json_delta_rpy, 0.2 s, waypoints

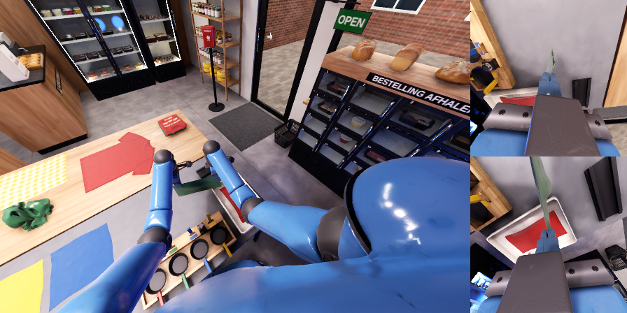R 582 -104 202, -1 0 -100, 100 -9 -1, 2. L 599 98 203, -1 0 -100, 100 -9 -1, 2. Base. Camera 104 -31 938, 60 -23 -77, -36 -93 0

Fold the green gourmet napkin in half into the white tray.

{"right": {"position": {"x": -0.9, "y": 1.5, "z": 0.8}, "rotation": {"roll": -0.2, "pitch": -0.1, "yaw": 0.0}, "grip": 0.00}, "left": {"position": {"x": -0.7, "y": 1.9, "z": 0.3}, "rotation": {"roll": -0.1, "pitch": -0.1, "yaw": 0.0}, "grip": 0.00}, "base": {"forward": 8.7, "left": -49.5, "turn_left": -2.8}}
